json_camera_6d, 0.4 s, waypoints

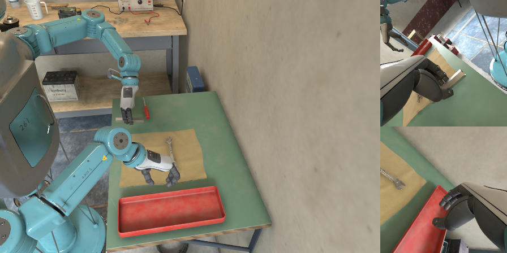R -88 160 811, -3 75 66, 99 -7 13, 33, tips 15 23 124, 21 71 125, 4 71 125. L -245 -29 1113, -3 74 67, -8 -67 74, 16, tips 15 -29 124, 21 -60 125, 4 -60 126. Base. Camera 788, 3 -74 -67
{"right": {"position": [-0.088, 0.160, 0.811], "rotation": [-0.147, -0.661, 0.736, 0.989, -0.073, 0.132], "gripper": 0.033, "thumb": [0.015, 0.023, 0.124], "index": [0.021, 0.071, 0.125], "middle": [0.004, 0.071, 0.125]}, "left": {"position": [-0.245, -0.029, 1.113], "rotation": [-0.996, 0.030, -0.078, -0.078, -0.670, 0.738], "gripper": 0.016, "thumb": [0.015, -0.029, 0.124], "index": [0.021, -0.060, 0.125], "middle": [0.004, -0.060, 0.126]}, "base": [0.000, 0.000, 0.000]}

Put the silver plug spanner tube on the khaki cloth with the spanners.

{"right": {"position": [-0.088, 0.160, 0.811], "rotation": [-0.147, -0.661, 0.736, 0.989, -0.074, 0.132], "gripper": 0.033, "thumb": [0.015, 0.023, 0.125], "index": [0.021, 0.071, 0.125], "middle": [0.004, 0.071, 0.125]}, "left": {"position": [-0.209, -0.005, 1.089], "rotation": [-0.882, 0.332, -0.333, -0.468, -0.551, 0.690], "gripper": 0.001, "thumb": [0.016, -0.043, 0.121], "index": [0.020, -0.053, 0.123], "middle": [0.004, -0.056, 0.124]}, "base": [0.000, 0.000, 0.001]}
